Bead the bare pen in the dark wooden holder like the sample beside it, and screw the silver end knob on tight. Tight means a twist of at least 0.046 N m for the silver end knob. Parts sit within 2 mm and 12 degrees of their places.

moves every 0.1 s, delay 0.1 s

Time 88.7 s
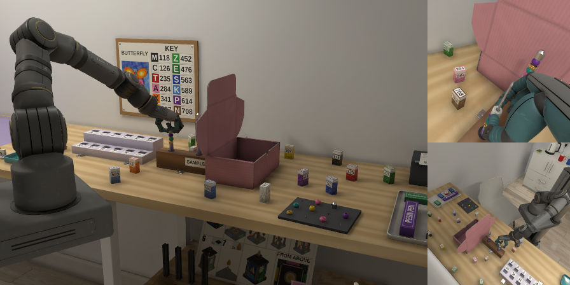C516 R466595612509591541597500478005t514525590i515548592m506537557e391518542

Rt500496500i500504500
Rt500498500i499506499m500500502
Rt500501500i499504499m500500504
hold
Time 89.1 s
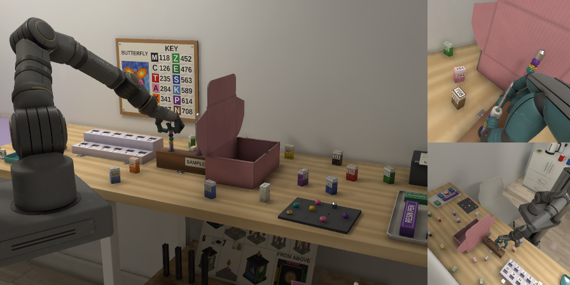C516 R466595612509591541597500478011t514521590i515553592m506537558e391518542

Rt500502500m499500503
hold
hold
R499492490t500497500i500503500m500500501
R497485480500501500500
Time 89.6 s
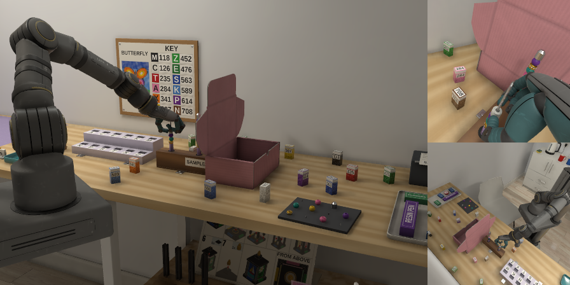C516 R466595612509591541597500478010t514524590i515555591m505537562e391518542

R495482467500507500500
R495486459499513501500
R495494456498520502500
R497501456497524502500
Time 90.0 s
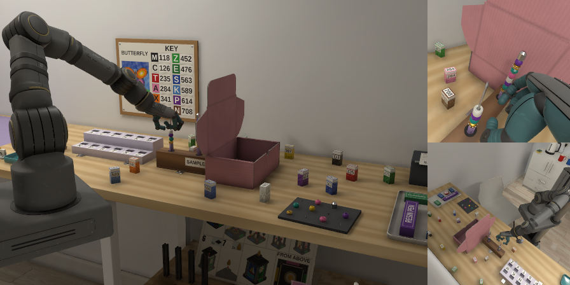C516 R465591604511591541596500473014t514521590i515558591m505537562e388514537

R498505457497527502500
R499507457496528502500
R502506454497528502500
R506506449497528502500
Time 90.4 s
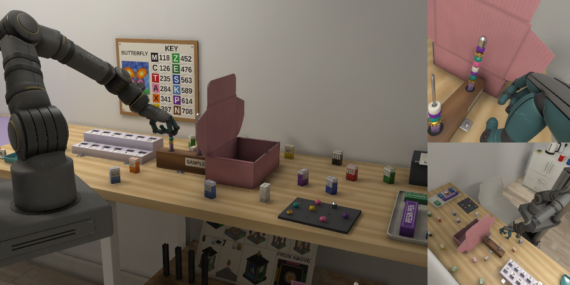C516 R464592591519592534586501449014t514521590i514558591m505537562e384514535

R514503441498526501500
R521500434499523500500
R529496431500517499500
R536493429501511498500
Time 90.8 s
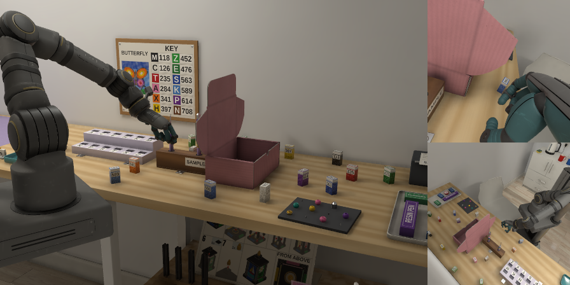C516 R467593575526593526569501428014t514521590i514558591m505537562e383513534

R543492432502505497500
R548492435502502496500
R555494441502500496500e527489497
R561498447502500497500
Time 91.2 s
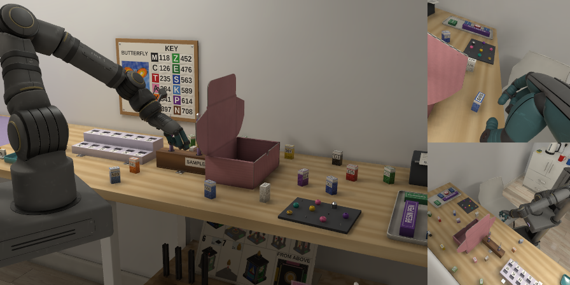C516 R478591554531592525562501422014t514521590i514558591m505537562e385510530

R567504454502501497500
R571508462501503498500
R574513470501504498500
R576516476500505499500
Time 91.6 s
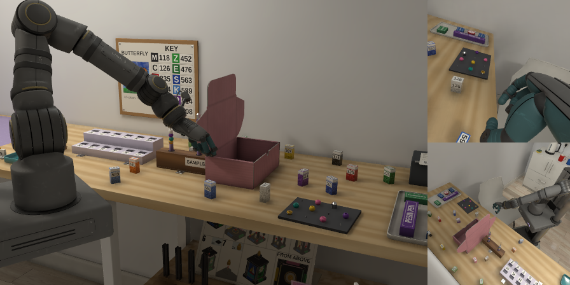C516 R500591538534590526561500421014t514521590i514558591m505537562e403509534

R578520482500505499500
R578523486500505500500
R578525489501506500500
R578527491501506500500
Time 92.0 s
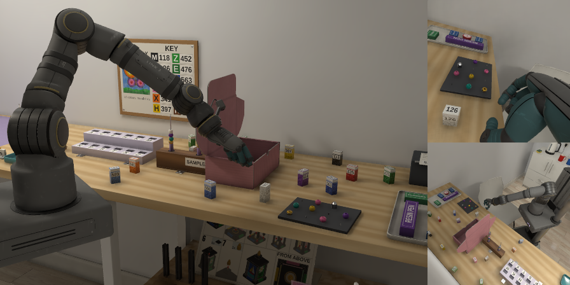C516 R522597533536590524557499418014t514521590i514558591m505537562e424516538

R578527492501507500500
R578528493500506500500
R575529493500506501500
R568530494501506501500
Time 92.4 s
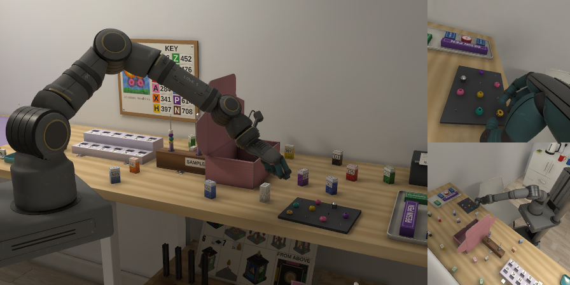C516 R543603530537590522552499415014t514521590i514558591m505537562e440526538

R550531496
R530530498
R514522500
hold
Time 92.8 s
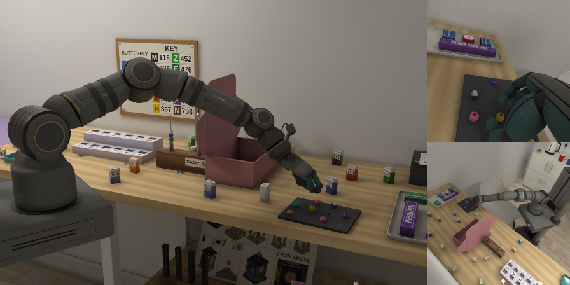C516 R560612528537591520548500412014t514521590i514558591m505537562e455542533

hold
hold
R500501500
hold
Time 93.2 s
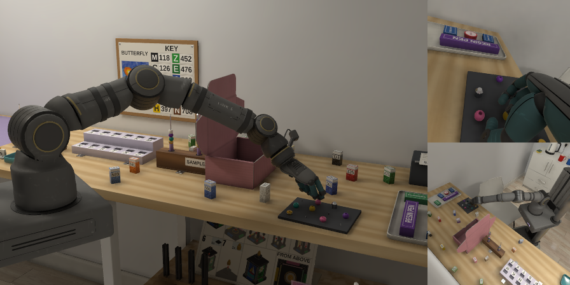C516 R562615528537590521547500412014t514521590i514558591m505537562e457545532

hold
hold
R499500500
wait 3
R506503504
